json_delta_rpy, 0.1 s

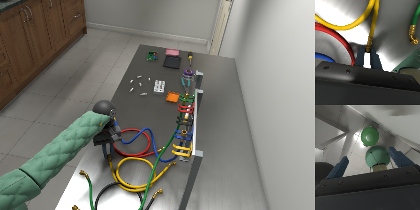R 636 79 213, 0 0 -100, 0 -100 0, 110. L 417 696 19, 21 -5 -98, -22 -98 1, 16. Camera 1024 476 818, -63 46 -63, 53 84 9

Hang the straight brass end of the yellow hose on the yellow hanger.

{"left": {"position": {"x": 0.6, "y": -0.2, "z": 12.2}, "rotation": {"roll": 0.5, "pitch": 1.4, "yaw": -2.8}, "grip": 0.00}}
